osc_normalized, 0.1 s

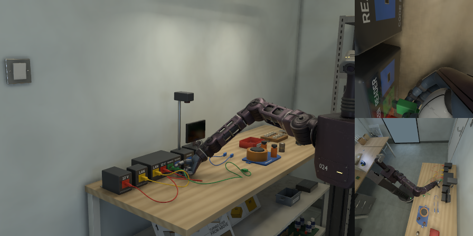R 382 -599 40, 97 -23 -4, -3 4 -100, 7, tips 12 28 104, 20 48 105, 5 48 104, -9 36 47, -18 35 43. Base. Camera 1116 715 574, -48 -86 -20, -87 49 1

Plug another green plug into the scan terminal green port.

[0.000, 0.000, 0.000, 0.000, 0.000, 0.000, 1.00, 0.000, 0.006, 0.000, 0.000, 0.000, 0.000, 0.000, -0.007, 0.000, 0.000, 0.000, 0.000, 0.000, 0.000, 0.000, 0.000, 0.000, 0.000]
